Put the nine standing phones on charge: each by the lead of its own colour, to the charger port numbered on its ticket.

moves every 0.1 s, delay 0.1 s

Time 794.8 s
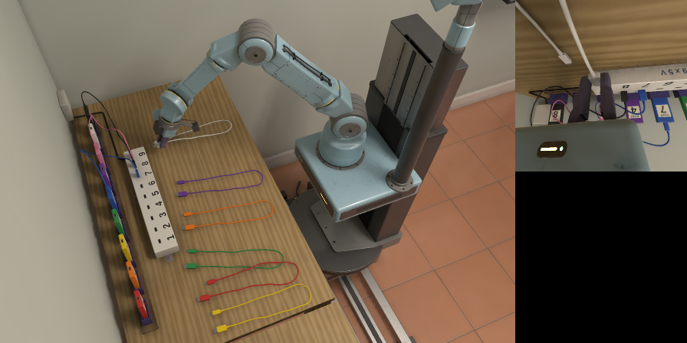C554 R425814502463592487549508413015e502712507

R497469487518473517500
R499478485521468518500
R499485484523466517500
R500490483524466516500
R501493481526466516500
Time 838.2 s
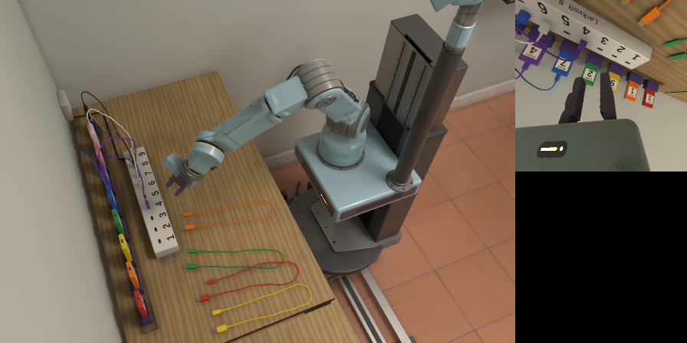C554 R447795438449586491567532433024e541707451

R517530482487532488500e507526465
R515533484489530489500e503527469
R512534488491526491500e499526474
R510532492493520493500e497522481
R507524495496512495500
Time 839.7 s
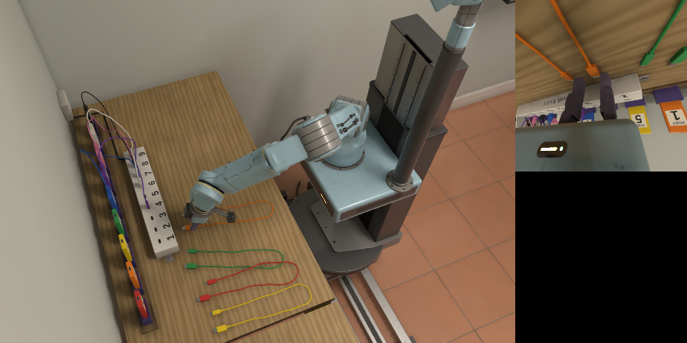C554 R455821429466594495516500401024e539724434

R494512501
R497509500500499500500
R498506500500499500476
R499502501500500500500
R499502502
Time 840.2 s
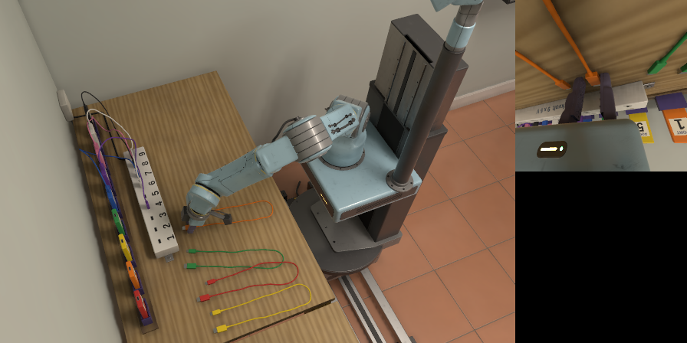C554 R453826429466594494518500402023e533727435

R499502500
hold
hold
hold
hold
R500497499500499500500
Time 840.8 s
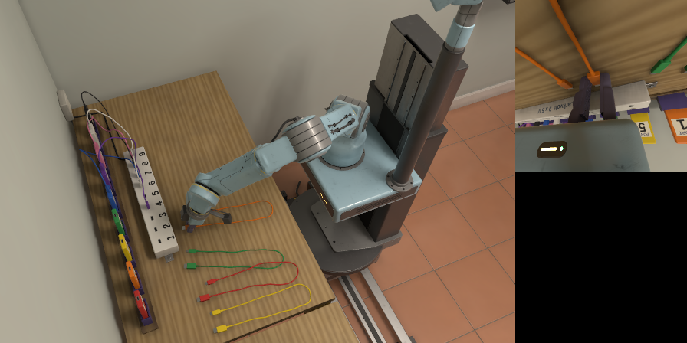C554 R452826430467594494518500402015e533727435

R500490500500498501500
R500478500502494502500
R500468499504488504500
R498465498507480507500
R496465499509473510500e511477516
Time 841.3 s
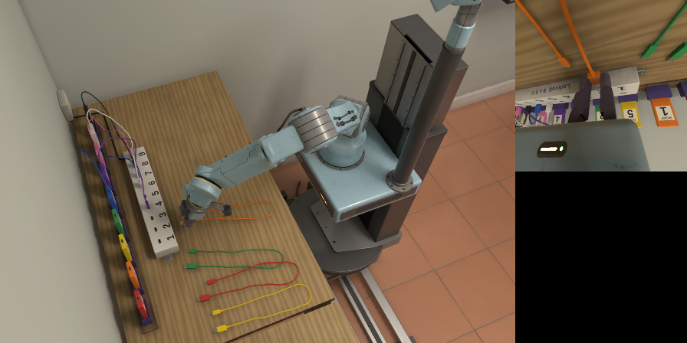C554 R452813429462592493537508407015e537719440

R495470498512468512500
R495475497514465514500
R495481496516464515500
R496486497517464516500
R496489496519464517500
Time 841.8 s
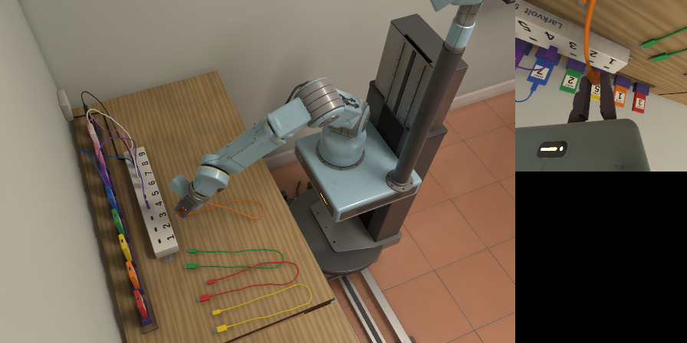C554 R450801428447584488576540448015e540710448

R497492497521465517500
R498494496522466517500
R497496496523467518500
R497497496523469519500
R498498496524470520500
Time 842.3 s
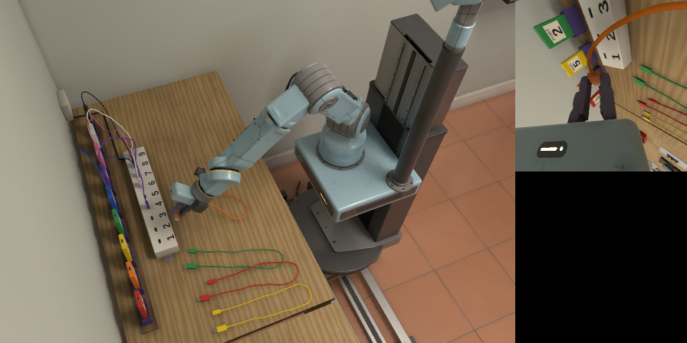C554 R448798426432571480567571523015e538705456

R498498496526471520500
R497499496528472521500e507509483
R496501496528474521500e508513478
R495501496528475522500e509517473
R494503494530476523500e510524468
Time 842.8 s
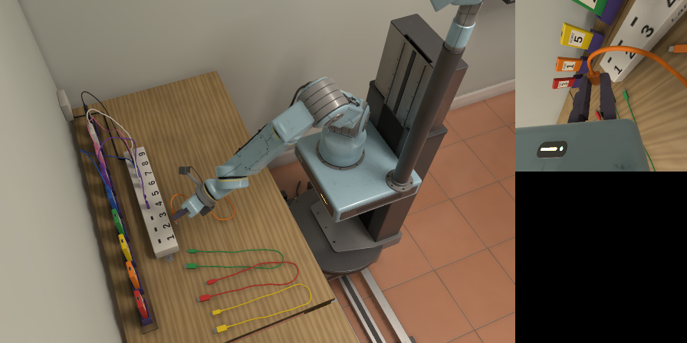C554 R446797423420554472510557581015e542709448

R491505493529479522500
R484511491526483520500
R477516489522486518500
R476521489515490513500
R479521492509495508500
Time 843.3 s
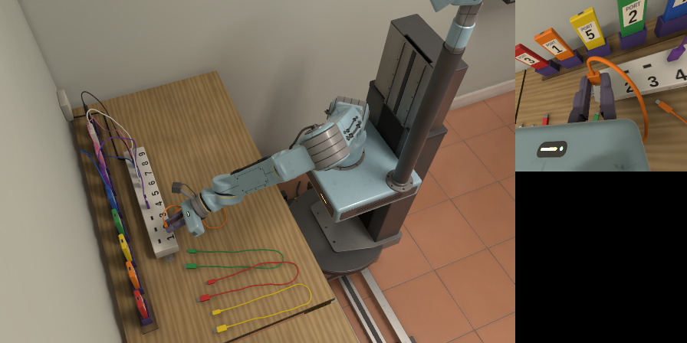C554 R438803418414537465465507594015e543727430

R485518495504498504500
R493512497502499501500
R498506499
hold
hold
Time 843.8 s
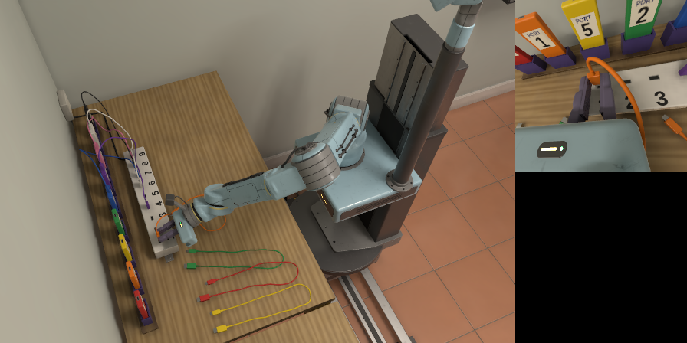C554 R433810416413535465462499592015e539739424

hold
hold
R499501501
R499503501499500500500
R499504500
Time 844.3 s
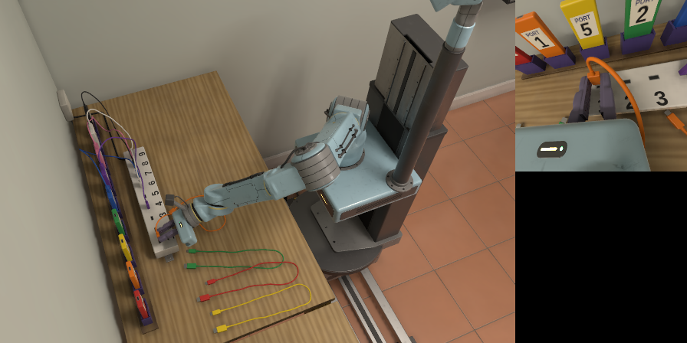C554 R432810416413535464462500592015e538740424

R500504500
R500504500
R500505500
R500506500
R500507500
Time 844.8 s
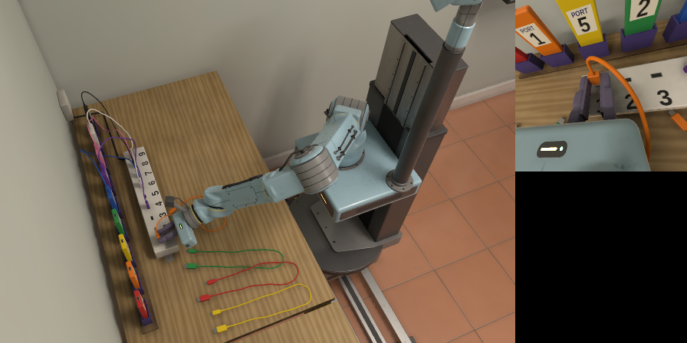C554 R432812416413535464462500593015e538742423

R500510500
R500512500
R500514500
R500513500
R500514500
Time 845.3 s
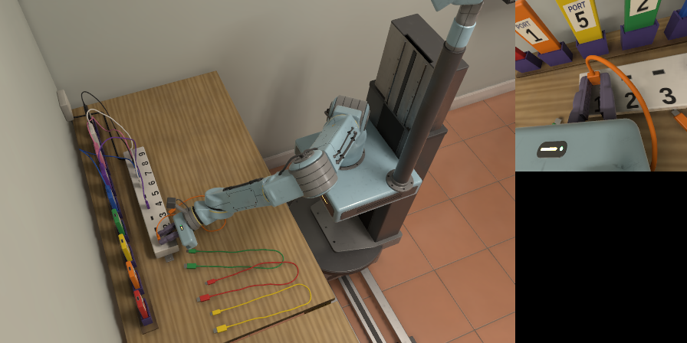C554 R432814416413533464462501592015e537744422

hold
hold
R500508500
R500504500
R500501500e499492504
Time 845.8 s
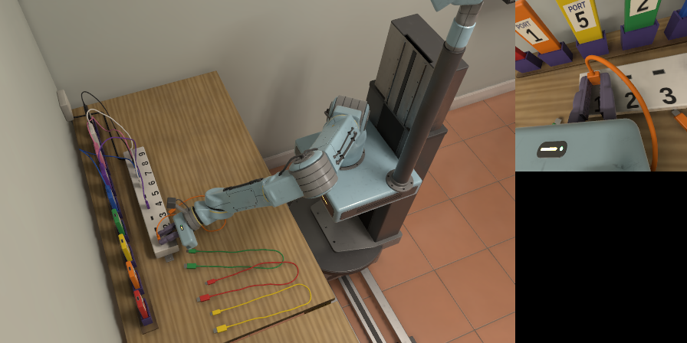C554 R432814416413534464462501592015e538744422

R500498500
hold
hold
R500499500500500500510
hold
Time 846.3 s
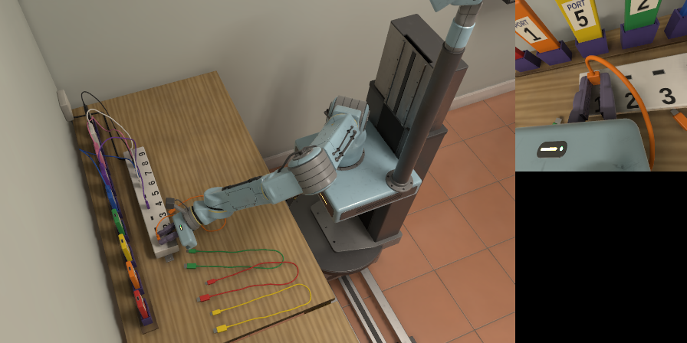C554 R432814416414535464462500592015e537743423

R500501501
R500501502
R503500503
R507498504
R511496504
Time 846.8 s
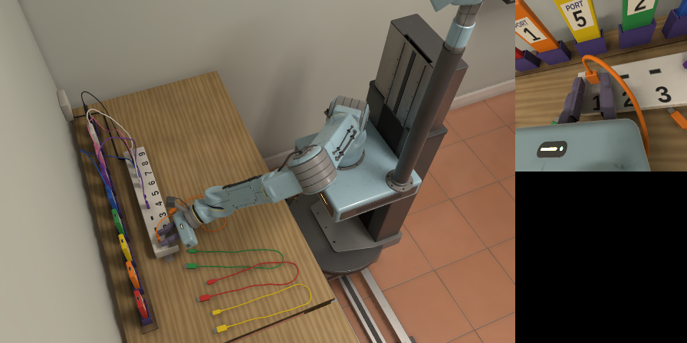C554 R433814417413535464462500593025e537742423

R513494505
R513494505
R511496505
R506498503
hold
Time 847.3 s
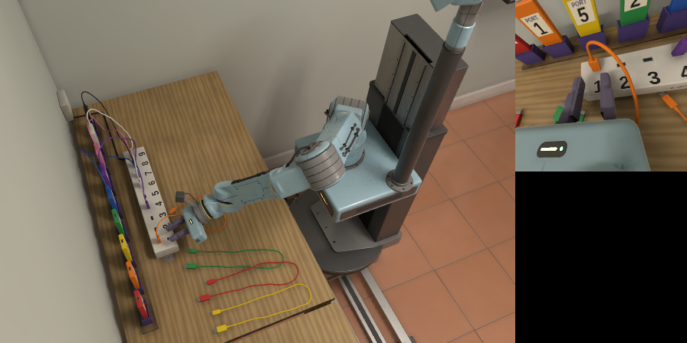C554 R439811420414535464462500592025e542738423

hold
R500495500498501499495
R500489501496503497500
R500480503492507494500
R500471504487510490500
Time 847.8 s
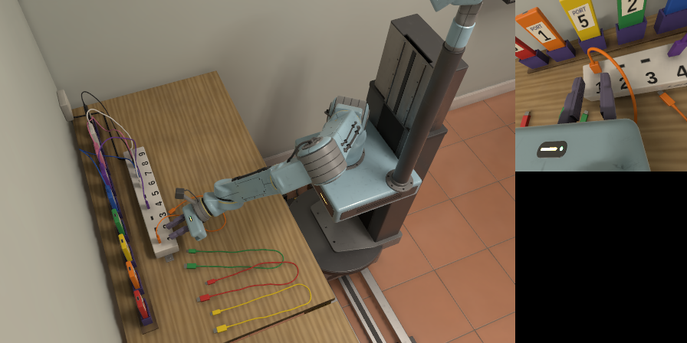C554 R439808420413537466465505594025e542735425

R500466507481514485500
R500465509475518482500
R501470510472520480500
R501477512470521478500
R500483513469523477500
